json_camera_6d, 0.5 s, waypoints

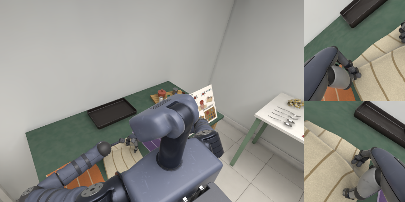R -137 311 1143, -22 85 47, -65 -49 58, 62, tips 15 7 125, 24 85 125, 6 85 125, -10 40 66, -21 39 60. L -275 318 1022, -1 76 65, 52 55 -65, 0, tips 11 -47 120, 20 -41 122, 3 -58 124, -12 -47 122, -28 -49 110. Base. Camera 1760, 7 -80 -59
{"right": {"position": [-0.137, 0.311, 1.143], "rotation": [-0.726, 0.174, -0.665, -0.650, -0.490, 0.581], "gripper": 0.062, "thumb": [0.015, 0.007, 0.125], "index": [0.024, 0.085, 0.125], "middle": [0.006, 0.085, 0.125], "ring": [-0.010, 0.040, 0.066], "little": [-0.021, 0.039, 0.060]}, "left": {"position": [-0.275, 0.318, 1.022], "rotation": [0.852, -0.335, 0.401, 0.523, 0.554, -0.648], "gripper": 0.000, "thumb": [0.011, -0.047, 0.120], "index": [0.020, -0.041, 0.122], "middle": [0.003, -0.058, 0.124], "ring": [-0.012, -0.047, 0.122], "little": [-0.028, -0.049, 0.110]}, "base": [0.000, 0.000, 0.000]}

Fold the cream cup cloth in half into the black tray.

{"right": {"position": [-0.137, 0.311, 1.143], "rotation": [-0.726, 0.174, -0.665, -0.650, -0.490, 0.581], "gripper": 0.048, "thumb": [0.015, 0.014, 0.125], "index": [0.024, 0.075, 0.125], "middle": [0.006, 0.075, 0.125], "ring": [-0.010, 0.040, 0.065], "little": [-0.021, 0.039, 0.059]}, "left": {"position": [-0.276, 0.318, 1.022], "rotation": [0.852, -0.335, 0.401, 0.523, 0.554, -0.648], "gripper": 0.000, "thumb": [0.020, -0.073, 0.105], "index": [0.018, -0.027, 0.114], "middle": [0.004, -0.048, 0.120], "ring": [-0.012, -0.047, 0.122], "little": [-0.028, -0.049, 0.109]}, "base": [0.000, 0.000, 0.001]}
